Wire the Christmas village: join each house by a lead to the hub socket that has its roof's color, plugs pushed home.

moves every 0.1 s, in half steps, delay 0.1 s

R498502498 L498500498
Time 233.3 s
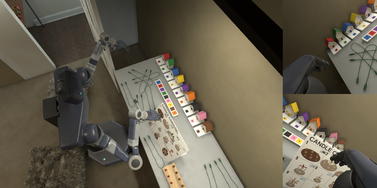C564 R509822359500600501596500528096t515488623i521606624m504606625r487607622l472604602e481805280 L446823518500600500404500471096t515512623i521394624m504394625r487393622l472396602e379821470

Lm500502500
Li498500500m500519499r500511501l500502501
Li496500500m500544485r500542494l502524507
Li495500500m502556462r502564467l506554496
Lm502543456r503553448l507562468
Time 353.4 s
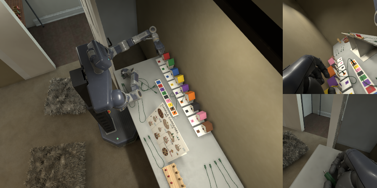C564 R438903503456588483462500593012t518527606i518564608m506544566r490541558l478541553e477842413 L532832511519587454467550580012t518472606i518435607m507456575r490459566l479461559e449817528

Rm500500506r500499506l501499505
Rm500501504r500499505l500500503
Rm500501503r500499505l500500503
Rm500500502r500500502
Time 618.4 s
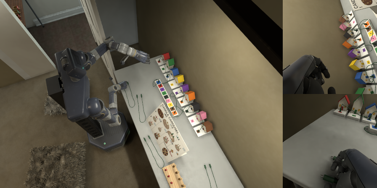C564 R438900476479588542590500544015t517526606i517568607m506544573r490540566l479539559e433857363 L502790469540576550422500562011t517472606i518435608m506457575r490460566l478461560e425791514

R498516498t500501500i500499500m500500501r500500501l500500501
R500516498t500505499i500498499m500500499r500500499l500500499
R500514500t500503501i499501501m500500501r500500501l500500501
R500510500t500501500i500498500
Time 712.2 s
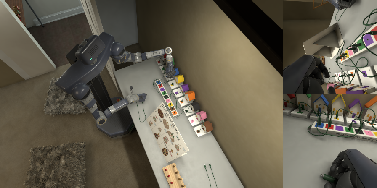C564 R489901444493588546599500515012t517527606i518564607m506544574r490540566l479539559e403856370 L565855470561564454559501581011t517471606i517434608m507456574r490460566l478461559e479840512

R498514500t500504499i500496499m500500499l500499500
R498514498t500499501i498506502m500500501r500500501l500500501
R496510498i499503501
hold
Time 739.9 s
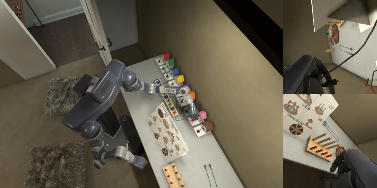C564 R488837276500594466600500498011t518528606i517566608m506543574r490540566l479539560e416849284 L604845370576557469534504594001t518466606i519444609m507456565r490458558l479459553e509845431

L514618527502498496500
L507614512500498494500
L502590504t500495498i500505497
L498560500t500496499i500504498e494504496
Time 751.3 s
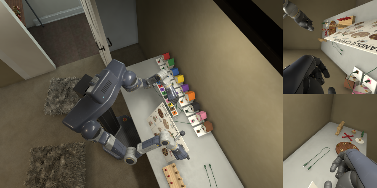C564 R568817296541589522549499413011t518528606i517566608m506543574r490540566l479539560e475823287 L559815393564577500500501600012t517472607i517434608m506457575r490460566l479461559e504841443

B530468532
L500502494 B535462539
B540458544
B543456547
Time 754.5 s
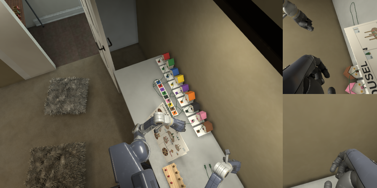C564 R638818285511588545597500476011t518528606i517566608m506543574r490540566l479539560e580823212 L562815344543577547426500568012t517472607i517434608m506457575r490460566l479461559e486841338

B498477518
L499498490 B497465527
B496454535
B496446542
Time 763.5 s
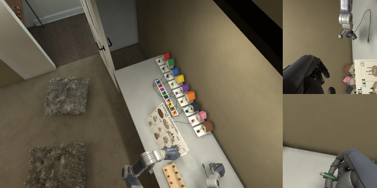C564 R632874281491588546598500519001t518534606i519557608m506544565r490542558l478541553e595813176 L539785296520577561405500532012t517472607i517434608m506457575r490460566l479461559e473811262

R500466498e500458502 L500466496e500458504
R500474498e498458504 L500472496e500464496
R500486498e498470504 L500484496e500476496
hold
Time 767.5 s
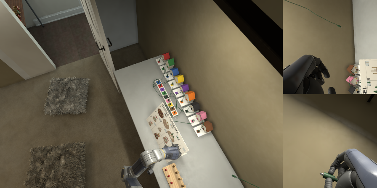C564 R660709240565550557537414534001t518535606i519556608m506545563r490544556l478542551e632772160 L540779296520577561405500532012t517472607i517434608m506457575r490460566l479461559e473805261

hold
hold
hold
R500504496
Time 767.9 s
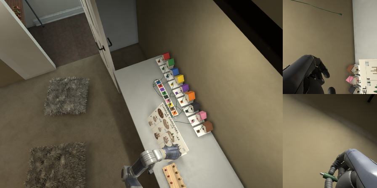C564 R660710240565550557537414534002t518534606i519556608m506545563r490544556l478542551e632773160 L540779296520577561405500532012t517472607i517434608m506457575r490460566l479461559e473805261

hold
R498502496
hold
hold
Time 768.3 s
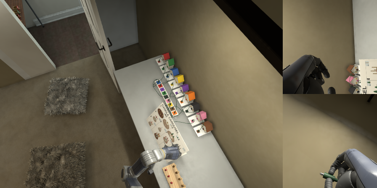C564 R660710240565550557537414534002t518534606i519556608m506545563r490544556l478542551e632773160 L540779296520577561405500532012t517472607i517434608m506457575r490460566l479461559e473805261

hold
hold
B501504500
B503511501
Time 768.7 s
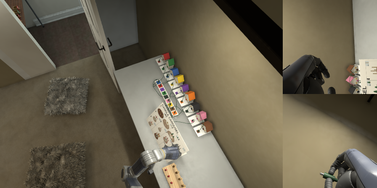C564 R660710240565550557537414534002t518534606i519556608m506545563r490544556l478542551e632773161 L539779296520577561405500532012t517472607i517434608m506457575r490460566l479461559e473805261

B504518503
R492502507500500500500 B506525504
B508531505
B509537506
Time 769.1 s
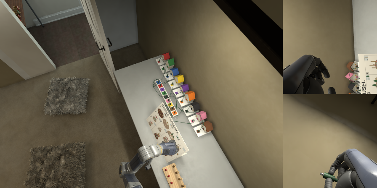C564 R654710251564550558537414534002t518534606i519556608m506545563r490544556l478542551e627773171 L533778306520577561405499531012t517472607i517434608m506457575r490460566l479461559e467805270

B510543507
B511548507
B513552508
B514556508
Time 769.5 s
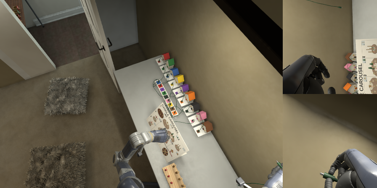C564 R642710272563550559537414535002t518534606i519556608m506545563r490544556l478542551e617773192 L520779325518577562404500529012t517472607i517434608m506457575r490460566l479461559e455805288

B514559509
B514561509
B515563510
B516565510
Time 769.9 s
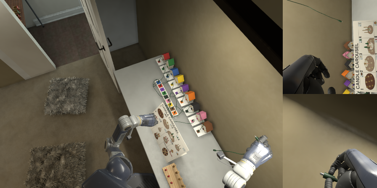C564 R626710301561550561536414536002t518534606i519556608m506545563r490544556l478542551e603773220 L502779350517577562403500526012t517472607i517434608m506457575r490460566l479461559e438805310

B516565510
B515564510
B515563510
B514561509
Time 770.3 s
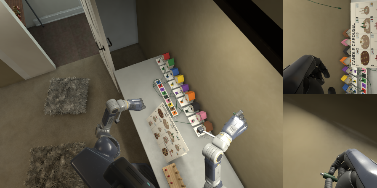C564 R607710330559550563534414537002t518534606i519556608m506545563r490544556l478542551e587773248 L483779375515577562403500523012t517472607i517434608m506457575r490460566l479461559e420805333

R500500494 B514558509
B513554508
B512550508
B511545507
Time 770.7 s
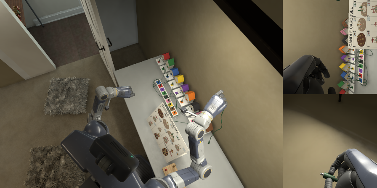C564 R591710355558550564533414538002t518534606i519556608m506545563r490544556l478542551e573773272 L465779396513577563402500521012t517472607i517434608m506457575r490460566l479461559e404805353

B510540506
B508534505
B507528504
B505521503
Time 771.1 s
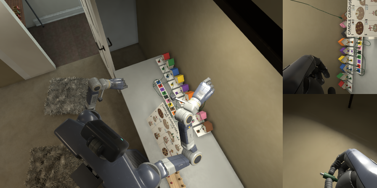C564 R581710370557550565533414538002t518534606i519556608m506545563r490544556l478542551e564773287 L454779410512577563402500519012t517472607i517434608m506457575r490460566l479461559e393805365

B504515502
B502508501
B501504501
B502506501
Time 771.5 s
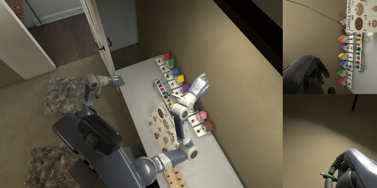C564 R578710374556550565533414538002t518534606i519556608m506545563r490544556l478542551e562773291 L451779413512577563402500519012t517472607i517434608m506457575r490460566l479461559e390805369

B505513502
B509521503
B511528505
B514534506
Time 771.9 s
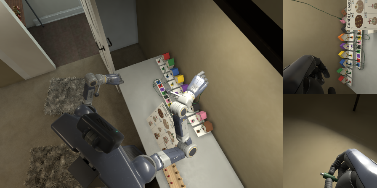C564 R574710382556550566532414538002t518534606i519556608m506545563r490544556l478542551e557773300 L447778420511577563402499518012t517472607i517434608m506457575r490460566l479461559e385805376

B516540507
B518545507
B520550508
B522554509
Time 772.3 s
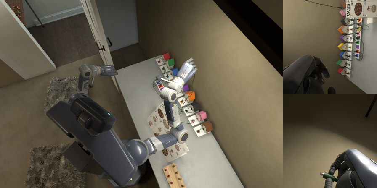C564 R561710404554550567531414539002t518534606i519556608m506545563r490544556l478542551e547773321 L433779439510577563401500515012t517472607i517434608m506457575r490460566l479461559e374805393

B523558510
B524561510
B525563510
B525563510
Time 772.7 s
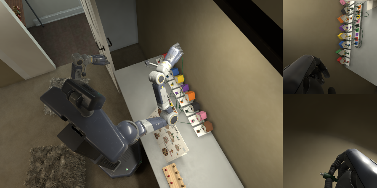C564 R544710433552550569530414540002t518534606i519556608m506545563r490544556l478542551e532773350 L415779464508577564401500512012t517472607i517434608m506457575r490460566l479461559e357805416

B525564511
B525564511
B525563510
B524560510
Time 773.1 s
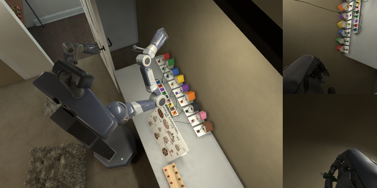C564 R524710463550550570529414541002t518534606i519556608m506545563r490544556l478542551e516773379 L394779490506577564400500509012t517472607i517434608m506457575r490460566l479461559e338805440

B523558509
B522554509
B520550508
B518545508
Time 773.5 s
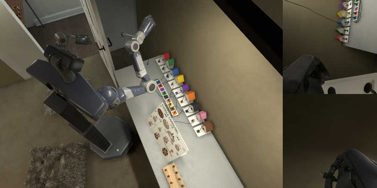C564 R507710489548550572528414542002t518534606i519556608m506545563r490544556l478542551e501773404 L376779512504577564400500506012t517472607i517434608m506457575r490460566l479461559e322805460

B516540506
B514534506
B511528505
B509521504
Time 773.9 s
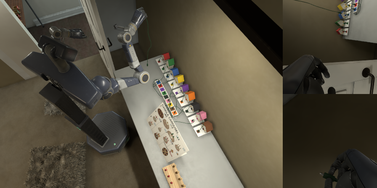C564 R495710505547550573527414543002t518534606i519556608m506545563r490544556l478542551e491773420 L364779525503577564400500505012t517472607i517434608m506457575r490460566l479461559e311805472

B506514502
B503507501
hold
hold
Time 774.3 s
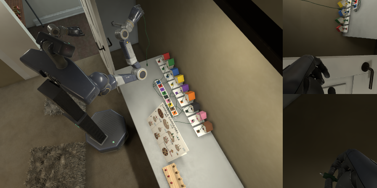C564 R493710508546550573527414543002t518534606i519556608m506545563r490544556l478542551e489773424 L362779529503577564400500504012t517472607i517434608m506457575r490460566l479461559e308805476

hold
hold
hold
hold
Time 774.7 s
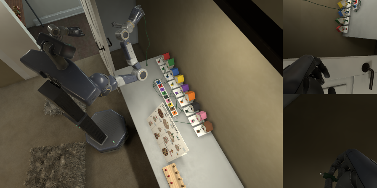C564 R493710508546550573527414543002t518534606i519556608m506545563r490544556l478542551e489773424 L362779528502577564400500504012t517472607i517434608m506457575r490460566l479461559e308805476

R500504496 L500504498
R502510494e500504502 L500510494e497504508
R502524494e500516504 L502522494e497516508
R500536496e500528504 L500536496e499530508
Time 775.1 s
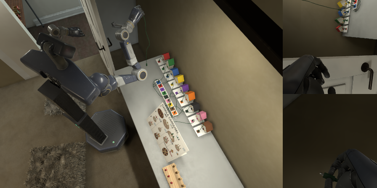C564 R493713508546550573527414543002t518534606i519556608m506545563r490544556l478542551e489776424 L362781528503577564400500504012t517472607i517434608m506457575r490460566l479461559e308808475

R500548498e500538502 L500548498e500540504
R500554498e500546500 L500554500e502544500
R500548496e500540500 L500548498e500538502
R500540496e500534502 L498542496e498534506
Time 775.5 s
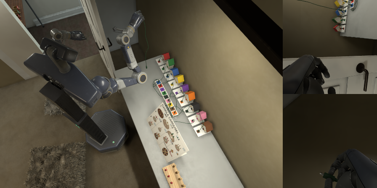C564 R493723508546550573527414543002t518534606i519556608m506545563r490544556l478542551e488786423 L362792528502577564400500504012t517472607i517434608m506457575r490460566l479461559e309818474

R500540496e500532504 L498540496e497534508
R500542496e500534504 L500542498e497534508
R500542496e500534504 L500542498e497534508
R500540498e500532504 L500542498e497534508
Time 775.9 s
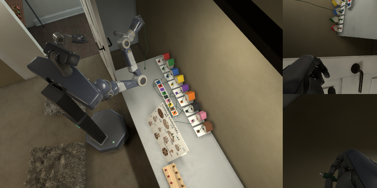C564 R493732508546550573527414543002t518534606i519556608m506545563r490544556l478542551e488795423 L362801528502577564400500504012t517472607i517434608m506457575r490460566l479461559e309827474

R500538498e502530504 L500540496e497532510
R498540496e502534504 L500542496e497534508
R500542496e500536502 L500542498e497534508
R500540496e500534504 L500540498e497532510
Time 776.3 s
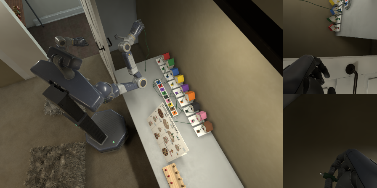C564 R493741508546550573527414543002t518534606i519556608m506545563r490544556l478542551e488804423 L362810528503577564400500504012t517472607i517434608m506457575r490460566l479461559e309836474

R500536496e502528506 L500534498e495528514
R500526496e505518508 L500524498e492520521
L500512498
hold
